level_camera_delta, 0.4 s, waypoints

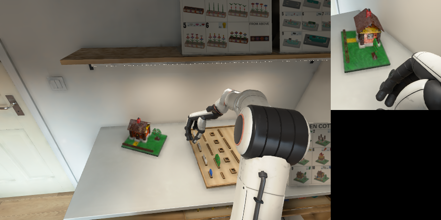R 146 578 608, -21 92 -33, -57 16 81, 13, tips 22 49 176, 33 84 178, 9 84 178, -14 57 94, -30 56 84. Base. Camera 705, 0 54 84, 100 0 0

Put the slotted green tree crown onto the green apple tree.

R571507459528464515499t500501500r500500500l500500500 B500500500
